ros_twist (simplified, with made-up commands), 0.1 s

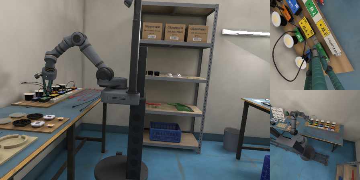R 602 27 845, 30 -37 -88, -95 -20 -24, 24. Base. Camera -142 1400 1124, 5 -99 -16, -100 -6 6

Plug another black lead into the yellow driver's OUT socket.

twist: {linear: {x: -0.139, y: 0.046, z: 0.192}, angular: {x: 0.58, y: 0.38, z: -0.37}}
gripper: {position: 0.024}
cmd_vel: {linear: {x: 0.000, y: 0.000}, angular: {z: 0.00}}
